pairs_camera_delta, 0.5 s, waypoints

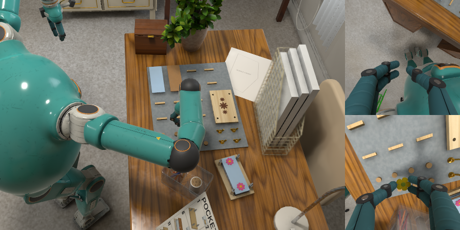R 47 38 1388, -5 54 84, 99 12 -2, 22, tips 0 -20 145, 12 20 146, -12 18 146. L -418 -299 1304, -5 54 84, 51 74 -44, 14, tips 0 16 146, 12 -14 147, -12 -14 147. Base. Camera 1271, 5 -54 -84

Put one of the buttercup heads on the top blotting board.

R: position x=+69 y=+9 z=-1 rotation rx=-1.9 ry=+24.4 rz=+37.4 grip=-15 thumb thumb_x=+0 thumb_y=+11 thumb_z=-4 index index_x=+0 index_y=-9 index_z=-3 middle middle_x=+0 middle_y=-8 middle_z=-3 | L: position x=+0 y=+0 z=+0 grip=+1 thumb thumb_x=+0 thumb_y=+1 thumb_z=+0 index index_x=+0 index_y=-1 index_z=+0 middle middle_x=+0 middle_y=-1 middle_z=+0 | base forward=+0 left=+0 turn_left=+0.0
